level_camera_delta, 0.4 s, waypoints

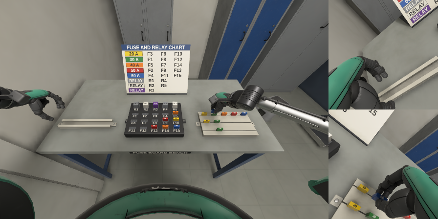R 256 450 370, 1 100 2, 0 -2 100, 4, tips 15 38 125, 24 57 126, 7 57 125, -9 41 57, -21 41 51. L -447 371 296, -1 100 0, -1 0 -100, 47, tips 15 -15 124, 24 -78 126, 7 -78 125, -10 -40 66, -22 -39 60. Base. Head 0 49. Camera 555, 0 77 64, 100 0 0

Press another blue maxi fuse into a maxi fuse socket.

R395499510500500500496t501513496i499494498m499494497r499503498l500500500 L500500500500500500501t500500500i500500500m500500500r500500499l500500500 B500500500
